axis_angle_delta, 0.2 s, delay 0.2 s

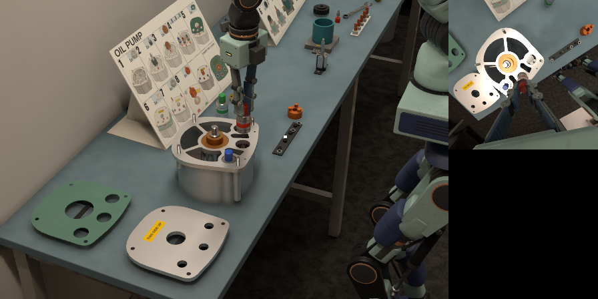R 418 356 231, 0 -1 -100, -34 -94 1, 19. Base. Camera -123 1621 1101, 34 -73 -59, -91 -42 -1

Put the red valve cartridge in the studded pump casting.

position: -0.1 0.4 -3.0; rotation: 0.98 -0.20 0.03 0.5; gripper: 1.0
base: 0.0 0.0 0.0
